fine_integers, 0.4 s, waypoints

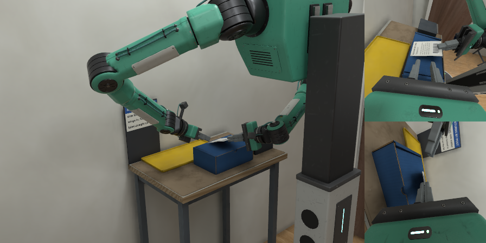R 332 -3 119, 90 32 -28, 30 -1 95, 0. L 386 95 135, -5 -85 -52, -100 0 9, 28. Base. Camera -746 1044 699, 76 -57 -32, -61 -79 -4
33180,-294,11884,13045,16514,13321,37,38597,9529,13450,16229,-15360,8126,2775,0,0,0

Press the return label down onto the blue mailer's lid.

32536,-377,10018,13732,17072,12916,343,39389,2798,12159,16363,-14811,7399,2775,0,-2,-2
